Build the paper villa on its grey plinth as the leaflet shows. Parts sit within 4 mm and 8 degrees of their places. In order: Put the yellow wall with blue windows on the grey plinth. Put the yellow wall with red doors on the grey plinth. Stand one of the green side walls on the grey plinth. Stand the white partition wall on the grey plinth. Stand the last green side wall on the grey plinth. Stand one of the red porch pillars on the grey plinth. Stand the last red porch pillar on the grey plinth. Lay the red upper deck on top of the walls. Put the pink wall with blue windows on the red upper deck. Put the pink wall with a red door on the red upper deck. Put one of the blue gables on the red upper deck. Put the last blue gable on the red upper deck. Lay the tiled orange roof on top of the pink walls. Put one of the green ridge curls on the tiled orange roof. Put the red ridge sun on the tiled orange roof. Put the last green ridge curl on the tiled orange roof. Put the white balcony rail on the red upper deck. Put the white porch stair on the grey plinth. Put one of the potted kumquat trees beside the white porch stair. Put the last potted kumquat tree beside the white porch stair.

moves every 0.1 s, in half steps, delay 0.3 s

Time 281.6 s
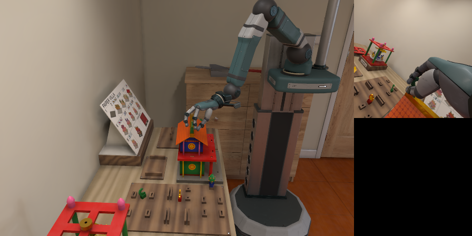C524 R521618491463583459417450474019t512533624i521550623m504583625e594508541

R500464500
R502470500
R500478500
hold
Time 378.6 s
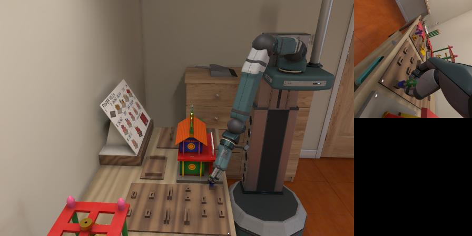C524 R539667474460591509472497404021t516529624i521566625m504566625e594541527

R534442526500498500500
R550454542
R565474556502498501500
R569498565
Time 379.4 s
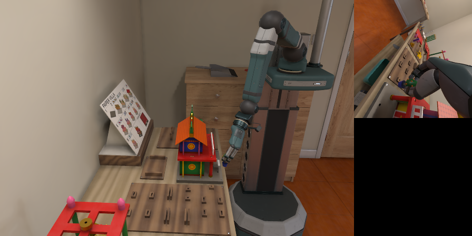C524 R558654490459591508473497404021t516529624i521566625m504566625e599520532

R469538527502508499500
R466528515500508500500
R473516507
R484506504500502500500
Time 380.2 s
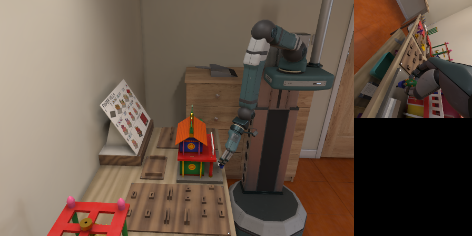C524 R554665500460591511467497406021t516529624i521566625m504566625e593529533

R489506501498504499500
R481512501497508497500
R483514501
R489514501498504499500
R496516501
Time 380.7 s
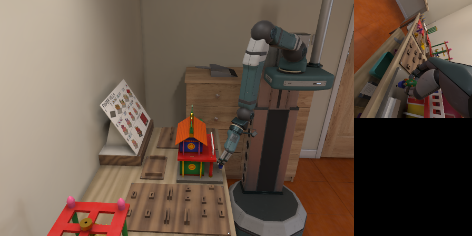C524 R552666500462592511464496407021t516529624i521566625m504566625e591531534

R498514499
R500508500
hold
hold
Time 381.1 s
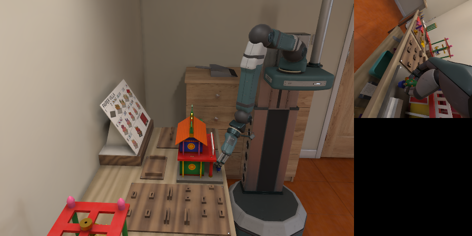C524 R550669500462592511462496408021t516529624i521566625m504566625e590534533

R500500500
hold
R500506500
R501510498
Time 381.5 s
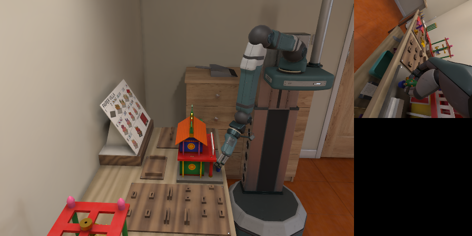C524 R550670500462592511462496408021t516529624i521566625m504565625e590534533

hold
hold
hold
Rt500507499i500495499m500497499
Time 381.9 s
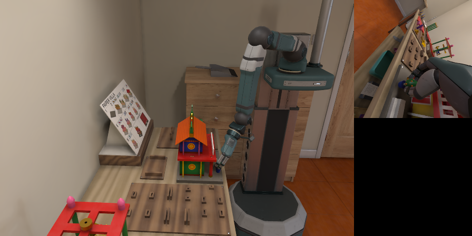C524 R550671500462592511462496407021t516529624i521566625m504565625e590536533

Rt499500500i500499500m500499500
Rt500498500i500502500m500502500
Rt500497500i500505500m500505500
Rt500494500i500507500m500507500
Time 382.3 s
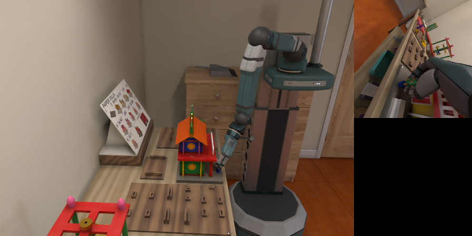C524 R550671500462592511462496407023t515528624i521566625m504566625e590536533

Rt500494500m500506500
Ri500502500
hold
hold
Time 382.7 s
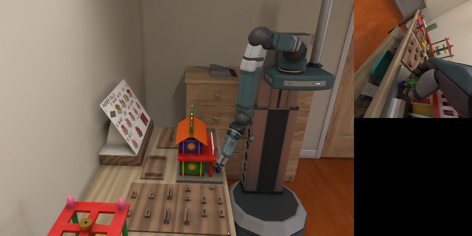C524 R550671500462592511462496407035t515522624i521573625m504572625e590536533

hold
R506486500t500495500i500504500m501504500
R511472497
R516462496498498499500
R520460497m500501500
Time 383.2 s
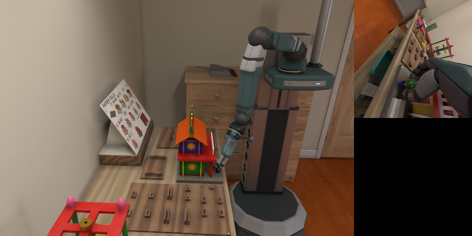C524 R551670500462592511462496407040t515520624i521574625m504575625e590534533

R523470513
R526480532
R523484559502504501500
R520486581501508502500
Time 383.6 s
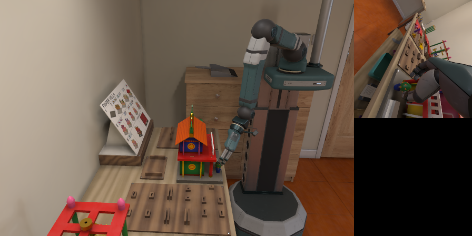C524 R556662502462592510463495407046t515516624i521577625m504578625e593527534

R518488597501512502500
R514488604501514502500
R511488607503516503500
R508490609503518503500
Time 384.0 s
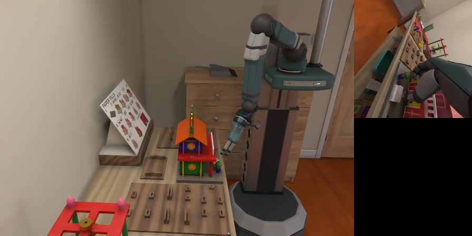C524 R560659517461591513458495409046t515516624i521577625m504578625e591522539

R504492609503520503500
R500492608503522505500
R496492609503524505500
R489492609505526504500
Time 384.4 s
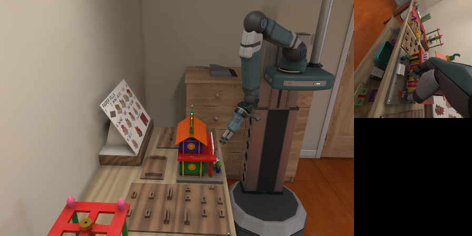C524 R562656540461590519446495416046t515516624i521577625m504578625e585521550

R481494609505526504500
R475496607505526504500
R470496606505526504500
R462498604505526504500
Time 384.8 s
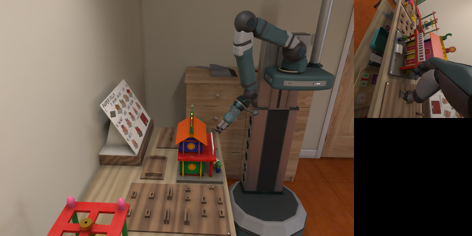C524 R560655563463588529432495427046t515516624i521577625m504578625e578522566

R456500602506526502500
R452502601506524502500
R451504598506522502500
R450506594506520502500
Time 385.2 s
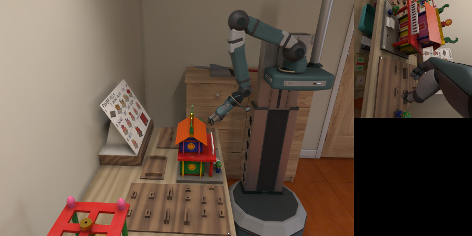C524 R553654585468587539419496442046t515516624i521577625m504578625e575521583

R455510583504518501500
R464514569504514501500
R477516545504508501500
R487514525502504501500
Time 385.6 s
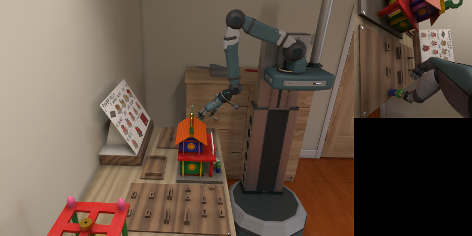C524 R542656605474585546411497455046t515516624i521577625m504578625e575522597

R495508511
hold
hold
R502500501
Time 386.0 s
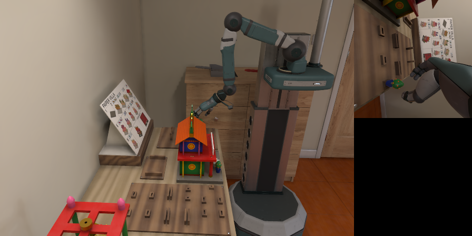C524 R539659612476584548409497459046t515516624i521577625m504578625e574525602

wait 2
R500514500
R500528500
R500536500
R502538501499502502500
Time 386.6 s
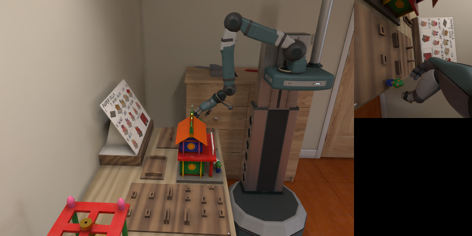C524 R539660612476584548409498459046t515516624i521577625m504578625e574526602

R502536501
R500528500
R500514500
hold
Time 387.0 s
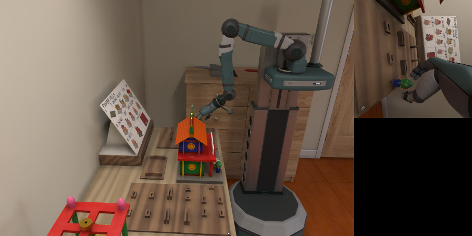C524 R539668612475584548409497459046t515516624i521577625m504578625e571534603

hold
Rt500506500i500495500m500494500
Rt500512500i500489500m500488500
Rt500512500i500489500m500488500
Rt500510500i500489500m500488500
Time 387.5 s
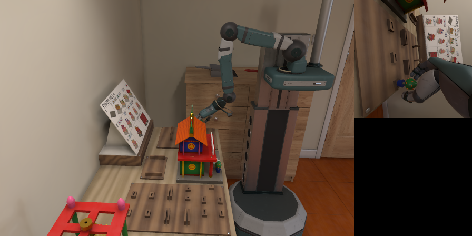C524 R539670612475584548409497459046t515516624i521577625m504577625e571536603

Rt500510500i500489500m500490500
Rt500503499i500499499m500500499
Rt501510497i500497498m500500498
Rt502516495i499494497m500498497
